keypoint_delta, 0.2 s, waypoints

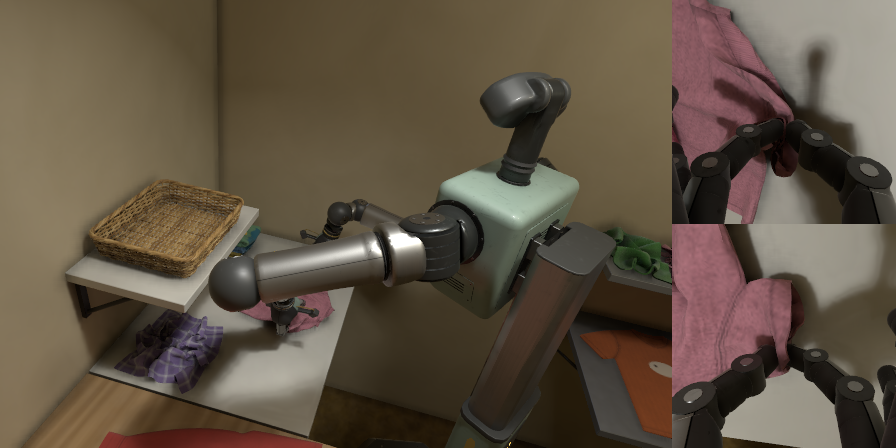R 58 967 1235, -21 98 1, -2 -1 100, 0, tips 0 -12 145, 23 78 145, 0 4 147, -23 78 145. L -19 968 955, 9 93 36, -24 37 -90, 0, tips 0 10 145, 23 -79 145, 0 -7 148, -23 -83 144. Base. Camera 1833, 7 53 84, 99 -13 0

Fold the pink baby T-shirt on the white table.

R519500505496500500500500509t500528483i500500500m500458467r500501500 L500500500t500469482i500500500m500545466r500495496 B500500500
